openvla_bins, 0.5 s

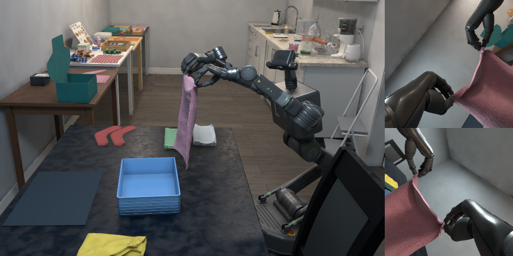R -28 -270 1861, -70 71 -3, -34 -38 -86, 0, tips 16 43 123, 21 58 126, 4 54 124, -13 50 121, -28 53 109. L 28 -193 1673, -76 62 17, 62 78 -8, 1, tips 14 -41 123, 21 -57 125, 4 -57 125, -12 -53 122, -28 -55 109. Base. Camera 1632, 2 -93 -37

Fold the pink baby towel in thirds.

148 150 137 135 129 119 0 128 128 128 128 128 128 128 128 128 128 128 128 128 128 128 149 149 137 126 135 118 0 128 128 128 128 128 128 128 128 128 128 128 128 128 128 128 128 128 128
